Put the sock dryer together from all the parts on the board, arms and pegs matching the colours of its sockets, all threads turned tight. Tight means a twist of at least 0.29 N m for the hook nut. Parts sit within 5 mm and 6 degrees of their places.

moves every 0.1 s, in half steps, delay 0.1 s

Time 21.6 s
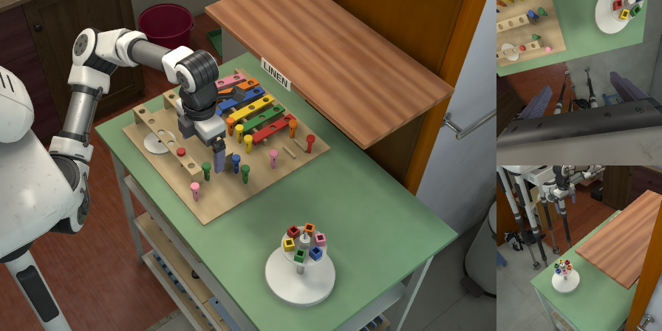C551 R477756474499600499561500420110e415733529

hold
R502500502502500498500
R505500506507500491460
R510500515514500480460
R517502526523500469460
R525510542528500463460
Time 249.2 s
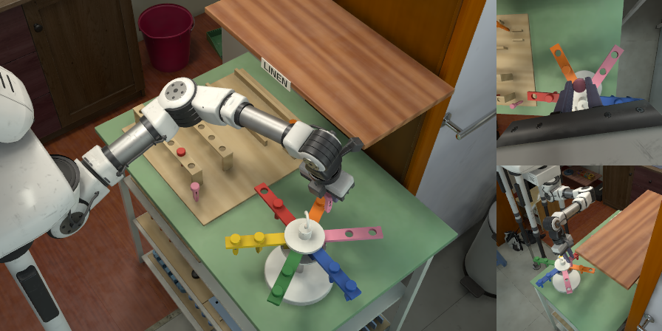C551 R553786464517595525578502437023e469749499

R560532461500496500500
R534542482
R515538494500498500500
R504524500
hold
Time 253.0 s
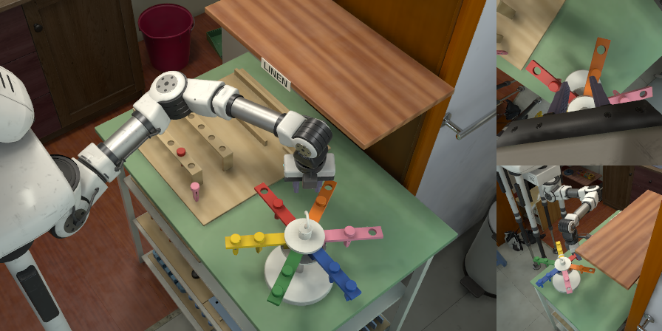C551 R530798483499599517599498513038e454753519

R386528547495430507500
R386534543497430508500
R386536543499428508500
R386538545501428510500
R389538549503430512500
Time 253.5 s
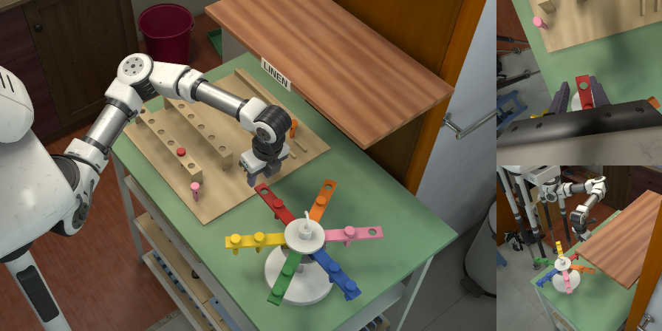C551 R502805494485598511573503568038e432754533

R391536554505430511500
R394540558507432511500
R398550556507438511500
R407562551507446511500
R424574539507460507500
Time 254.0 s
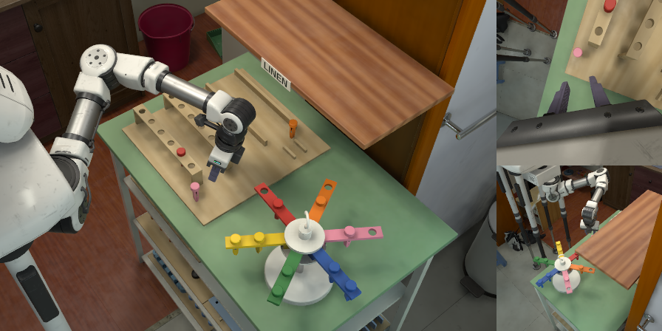C551 R476817508472596505525503597038e409755540

R442578525505476506500
R463564512502488504500
R481542506
R494520501
hold
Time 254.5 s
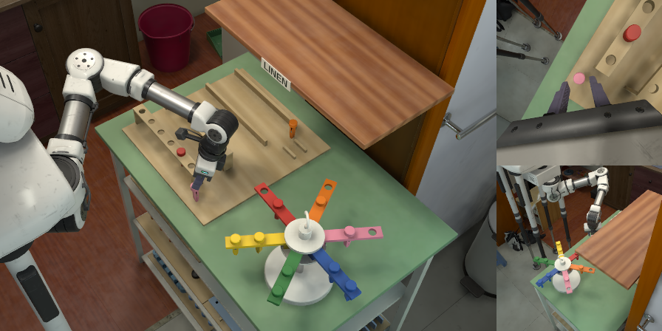C551 R467831511468595503513501599038e402760542

hold
hold
R498506502
R496514502
R492524501
R490528501
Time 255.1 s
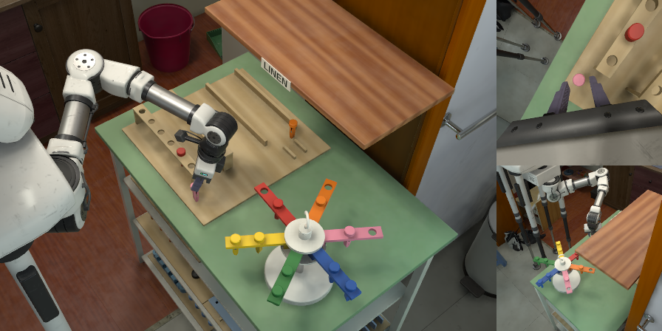C551 R466833511468595504513501599038e402761542

R492524501
R494518503
hold
hold
hold
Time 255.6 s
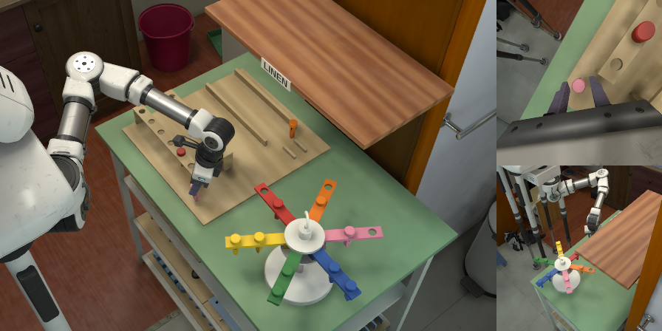C551 R465837511469595503513501599038e401763542

R500500500500500500462
hold
hold
hold
hold
hold
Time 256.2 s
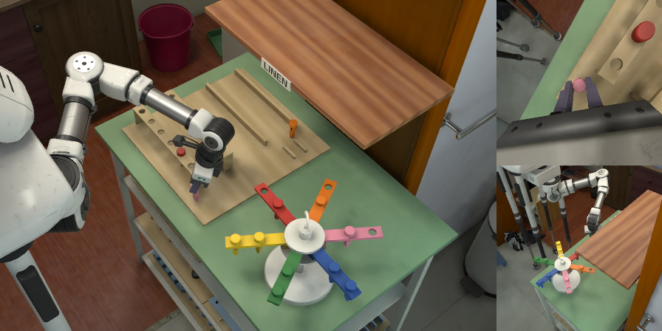C551 R465837511469595503513501599023e401763542

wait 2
R510488503500500496500
R525474507497500492500
R548452513497502488500
R568432515496506482500
R586414511498514480500
R595408504500522478500
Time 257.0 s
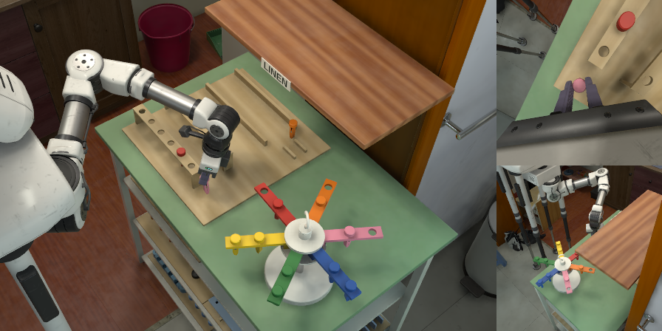C551 R476826514478598502516502599023e404759541

R601410489504534479500
R604414474506542483500
R602420458513550487500
R599428447519554486500
R591436434527558487500
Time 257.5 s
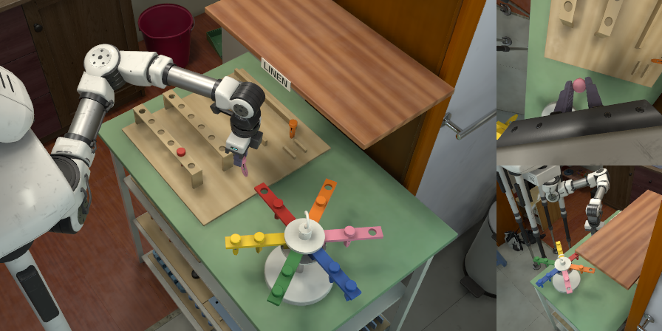C551 R501804509495599511548492587023e423750535

R586442426531558487500
R581450419535556488500
R577456413537554490500e580470441
R576460409540552494500e594494437
R582464408540552498500e595496429
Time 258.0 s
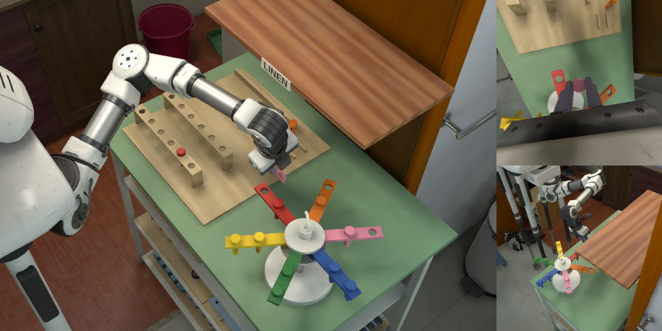C551 R523791489516592537581466548023e444742521

R593470411535548504500
R601472416526544513500
R611480429513540525500
R616486443501534530500
R606496460491526529500
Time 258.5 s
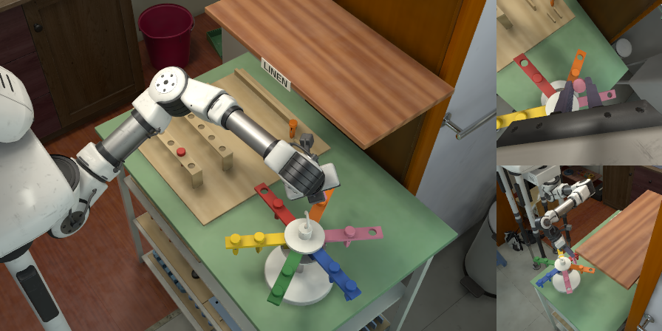C551 R548784468523585548596472505023e468742496

R589502472487520526500
R576508479485516526500
R563514485488512521500
R547520489491510513500
R536522494493506509500
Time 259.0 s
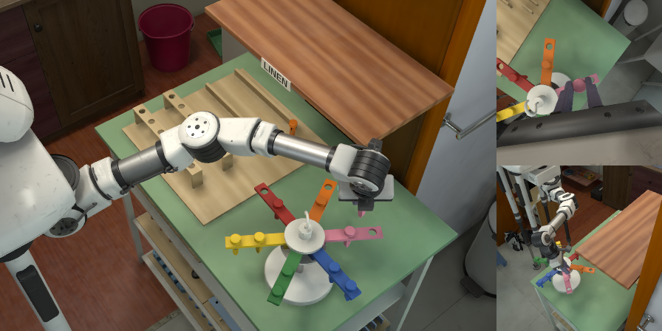C551 R568787461508593536599494491023e481750471

R534522496493506509500
R530526495493506509500
R520532496497504506500
R510532499
R504522502500500500500
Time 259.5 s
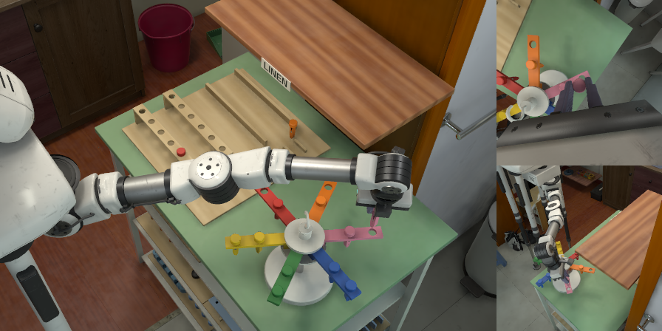C551 R574794459503595531599501487023e485757453

hold
hold
hold
R500506500
R500516500
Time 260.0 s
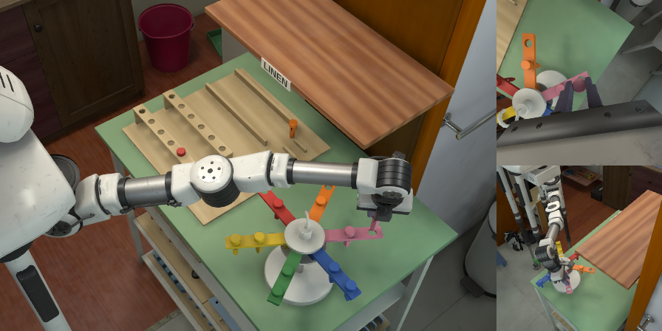C551 R575796459504595531599501487023e485757456

R500526500
R500530500
R500536500498500500500
R502542498
R502546500
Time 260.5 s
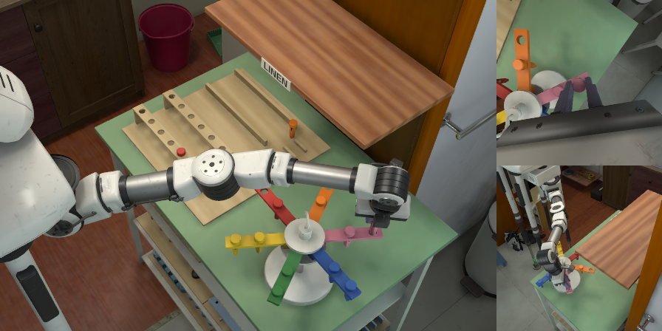C551 R575804460503595530599501487023e485760462

R500542500
R500532500
R500520500
R500510500
hold
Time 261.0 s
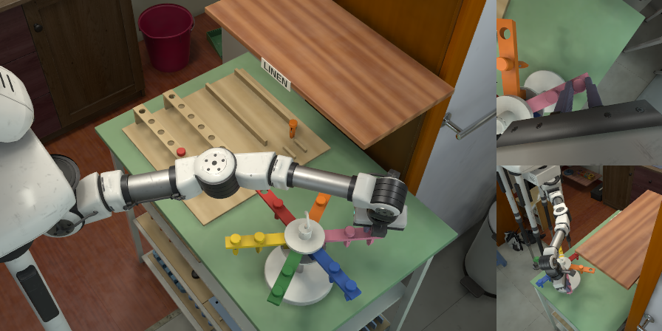C551 R575811459503595530599501487023e485763465

hold
hold
R500498498500500500510
hold
R500500500
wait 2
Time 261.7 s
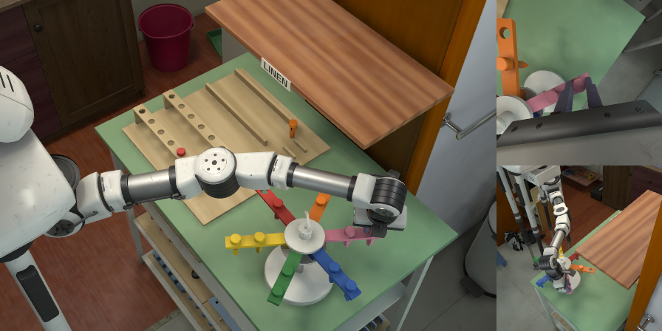C551 R575811459503595530599501487026e485763465

hold
hold
hold
R500486496502500502500
R495470492504500504500
R481456494504498504500
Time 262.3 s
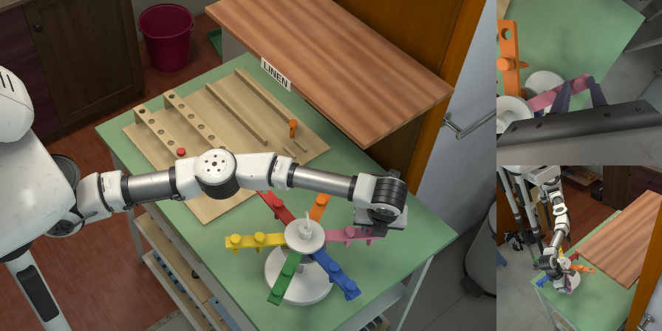C551 R574808459502595531599502487033e486762462

R464454506504498504505
R443464527500500504500
R426478540496500504500
R409490554494498503500
R398502564492500503500
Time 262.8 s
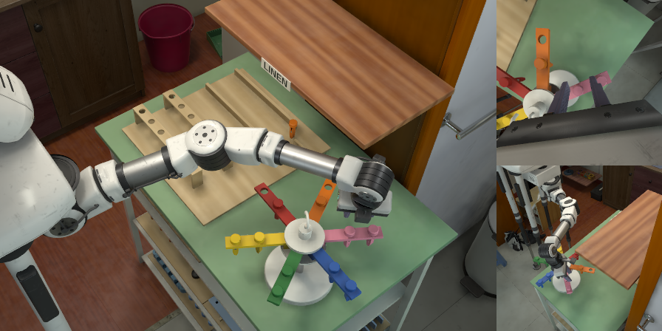C551 R560800465500595531599504488038e478754486

R389508573490500503500
R388512577490500503500
R390514577490498501500
R392518576490500501500
R392518576488500503500
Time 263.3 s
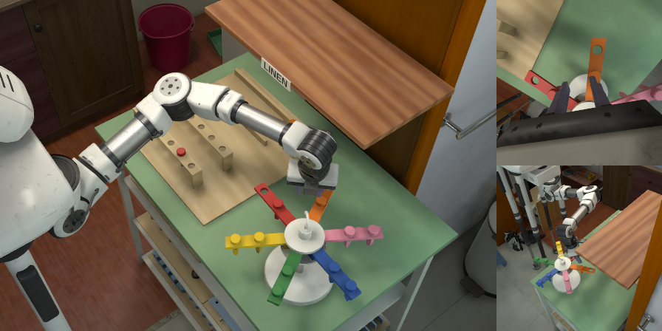C551 R532802484501597524599502487038e455753518

R392520578490500503500
R392520578490498503500
R392520578490500501500
R394522578490500501500
R394524580490500501500
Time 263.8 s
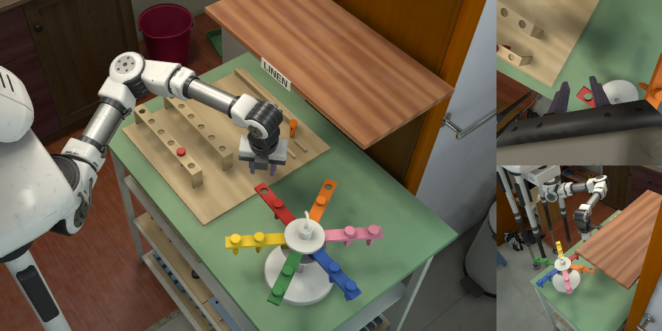C551 R505807504501599516599502487038e425757537

R396526578490500503500
R396528578490500503500
R396528576492500501500
R396528576492500501500
R396532574492500501500
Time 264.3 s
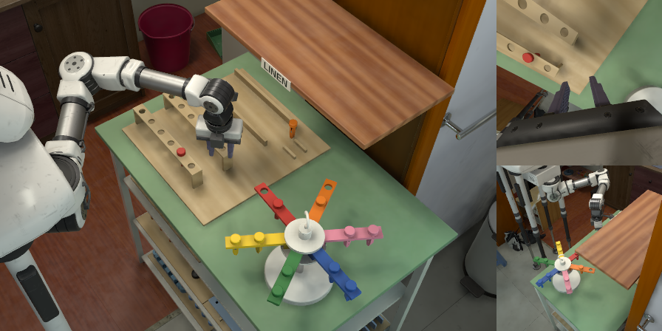C551 R478813523501600508599500486038e391765543

R396538574490500501500
R403544569492498501500
R416550560492500501500
R440550543
R469542526
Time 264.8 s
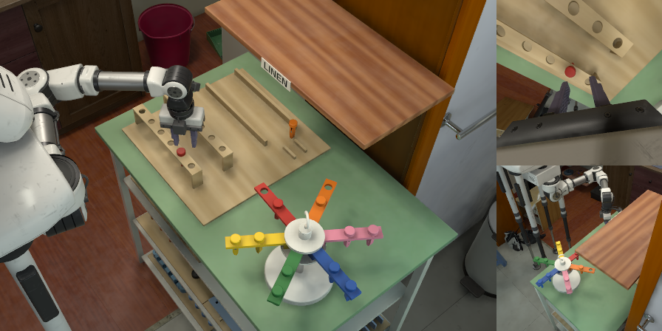C551 R456825539501600500599499486038e365775538

R489528509
hold
hold
hold
R500508500
R500516500
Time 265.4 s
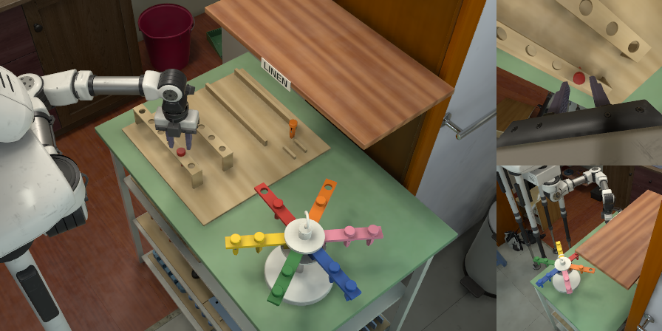C551 R454828540500600501599500486038e364777538

R500520500
R500516500
R500516500
R500516500
R500516502
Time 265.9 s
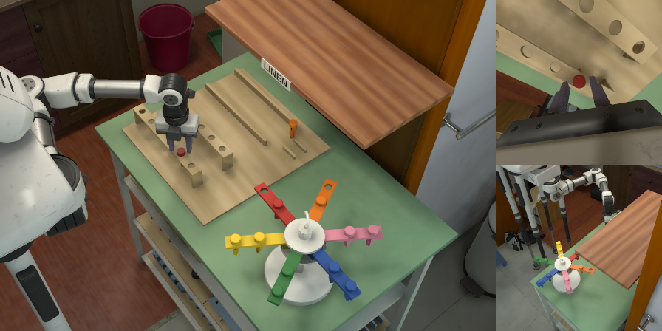C551 R454833540500600501599500486038e364779538

R500514502
R500510500
hold
hold
R500500500498500500462
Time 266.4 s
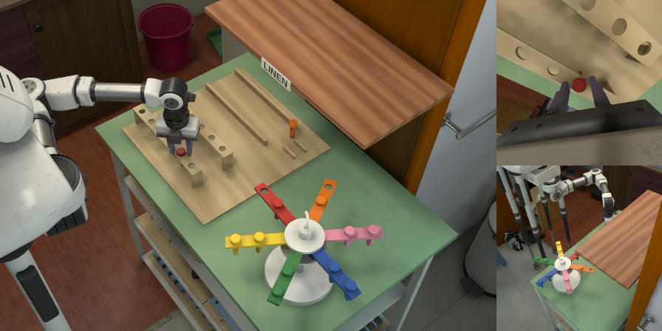C551 R454835540500600501599500486038e364780538

hold
hold
hold
hold
hold
